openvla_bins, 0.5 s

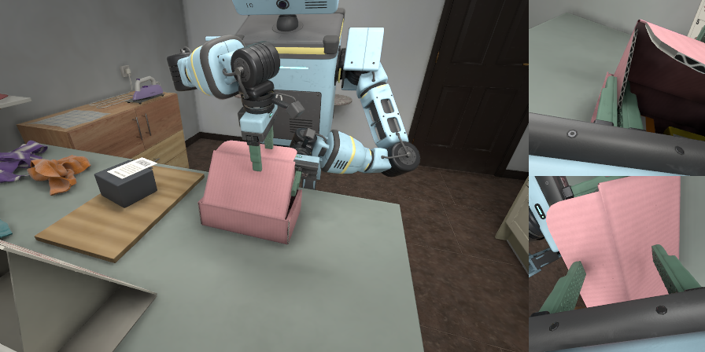R -2 -51 637, 7 76 65, -30 63 -71, 80. L 65 33 651, -24 63 -74, -97 -16 18, 2. Base. Camera 1305, -1 -87 -49

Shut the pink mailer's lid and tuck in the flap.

128 141 133 137 130 125 185 128 128 128 128 128 128 11 128 128 128
